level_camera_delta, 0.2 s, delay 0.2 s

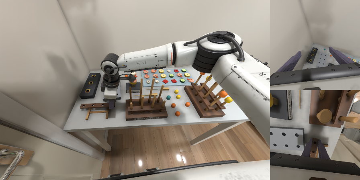R -129 429 283, -18 98 -1, 6 0 -100, 25. L -216 -21 441, -30 82 49, 85 0 52, 128. Camera 462, 0 74 68, 100 0 0

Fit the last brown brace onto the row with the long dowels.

R500412500500500500475 L500500500
